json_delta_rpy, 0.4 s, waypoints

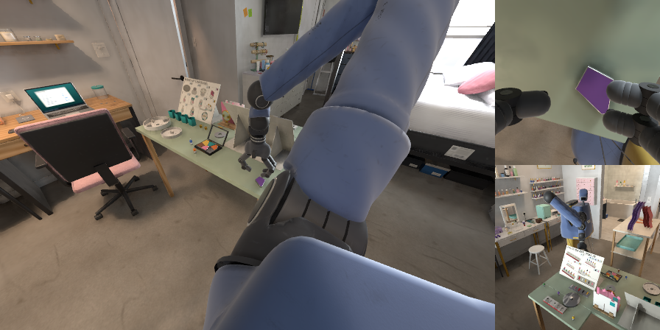R 286 -633 856, 2 -4 -100, -100 -5 -2, 49, tips 0 -36 160, 15 35 162, -15 36 161. Base. Head -66 39. Camera 86 -86 1375, 32 -71 -63, -91 -41 0

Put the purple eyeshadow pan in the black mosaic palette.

{"arm": {"position": {"x": -20.9, "y": 7.5, "z": -5.0}, "rotation": {"roll": 2.1, "pitch": 2.0, "yaw": -2.4}, "grip": 0.33, "thumb": {"thumb_x": 0.0, "thumb_y": -0.2, "thumb_z": 0.0}, "index": {"index_x": 0.0, "index_y": -0.3, "index_z": -0.6}, "middle": {"middle_x": 0.0, "middle_y": 0.2, "middle_z": 0.1}}}
